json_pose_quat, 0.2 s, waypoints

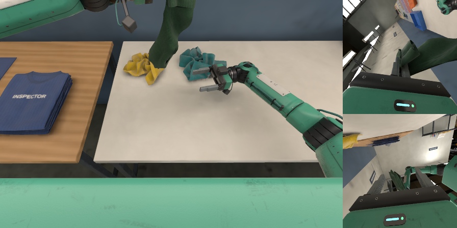R 614 -116 157, -22 97 1, -97 -22 0, 88. L 599 -28 510, 24 -97 1, 68 16 -71, 4. Base. Head 0 57. Camera 125 0 663, 54 0 -84, 0 -100 0
{"right": {"position": [0.614, -0.116, 0.157], "rotation": [0.441, -0.550, 0.440, 0.556], "gripper": 0.088}, "left": {"position": [0.599, -0.028, 0.510], "rotation": [0.344, 0.187, 0.680, -0.620], "gripper": 0.004}, "base": [0.000, 0.000, 0.000], "head": [-0.002, 1.000]}

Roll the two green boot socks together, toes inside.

{"right": {"position": [0.614, -0.117, 0.157], "rotation": [0.439, -0.553, 0.440, 0.555]}, "left": {"position": [0.608, -0.040, 0.494], "rotation": [0.344, 0.186, 0.680, -0.620], "gripper": 0.000}}
